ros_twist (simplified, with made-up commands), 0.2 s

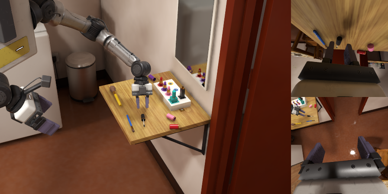R 505 -226 1319, 38 56 -74, 80 -59 -4, 94. L 406 442 895, 29 -39 -87, 80 60 0, 31. Base. Camera 1188 -824 2016, -42 69 -58, 85 52 1

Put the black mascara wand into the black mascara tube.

right_twist: {linear: {x: 0.000, y: 0.000, z: 0.000}, angular: {x: 0.00, y: 0.00, z: 0.00}}
right_gripper: {position: 0.094}
left_twist: {linear: {x: 0.004, y: -0.009, z: -0.010}, angular: {x: 0.00, y: 0.00, z: 0.00}}
left_gripper: {position: 0.031}
cmd_vel: {linear: {x: 0.000, y: 0.000}, angular: {z: 0.00}}
